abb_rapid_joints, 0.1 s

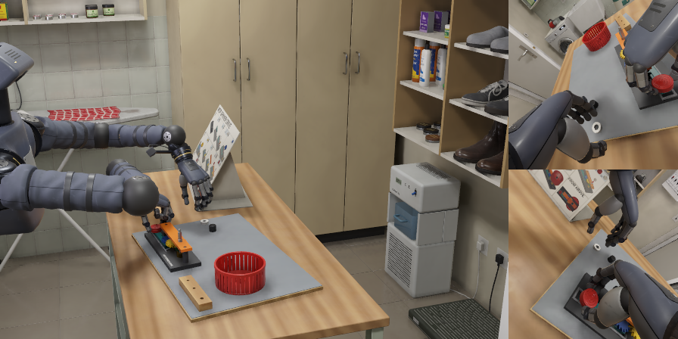R joints 84 11 -99 113 43 -81 88, 439 82 51, 0 -1 -100, 94 34 0, 27, tips 15 24 125, 24 66 126, 6 66 125, -10 41 59, -21 40 54. L joints 65 50 -65 98 87 -62 -19, 557 172 78, 0 0 -100, -51 86 0, 45, tips 15 -17 124, 21 -77 126, 4 -77 125, -12 -78 122, -27 -80 109. Torso joints 682. Base. Camera 399 -1708 828, 18 93 -32, 98 -19 -1
T_ROB_R: MoveAbsJ [84.1,11.4,-98.6,113.5,43.5,-80.8,88.1], vmax, fine, tool0;
T_ROB_R: g_MoveTo 26.9;
T_ROB_R: Set_thumb [14.8,24.3,124.6];
T_ROB_R: Set_index [24.2,66.2,125.9];
T_ROB_R: Set_middle [5.8,66.2,125.5];
T_ROB_R: Set_ring [-9.7,40.7,58.8];
T_ROB_R: Set_little [-21.1,39.7,53.6];
T_ROB_L: MoveAbsJ [65.4,50.0,-64.7,97.5,86.7,-62.3,-18.7], vmax, fine, tool0;
T_ROB_L: g_MoveTo 44.9;
T_ROB_L: Set_thumb [15.1,-16.8,124.2];
T_ROB_L: Set_index [20.9,-76.9,125.5];
T_ROB_L: Set_middle [4.2,-76.6,125.4];
T_ROB_L: Set_ring [-12.4,-77.7,121.7];
T_ROB_L: Set_little [-27.3,-79.6,109.3];
Set_torso [681.9];
Set_base [0.0,0.0,0.0];

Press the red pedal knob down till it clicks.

T_ROB_R: MoveAbsJ [84.3,11.3,-98.4,112.9,44.7,-81.0,87.2], vmax, fine, tool0;
T_ROB_R: g_MoveTo 12.0;
T_ROB_R: Set_thumb [16.1,38.8,121.5];
T_ROB_R: Set_index [23.0,58.3,123.9];
T_ROB_R: Set_middle [5.5,60.4,123.6];
T_ROB_R: Set_ring [-9.7,41.2,57.1];
T_ROB_R: Set_little [-20.8,40.2,52.6];
T_ROB_L: g_MoveTo 45.2;
T_ROB_L: Set_thumb [15.3,-16.0,124.3];
T_ROB_L: Set_index [20.9,-77.1,125.5];
T_ROB_L: Set_middle [4.1,-77.2,125.4];
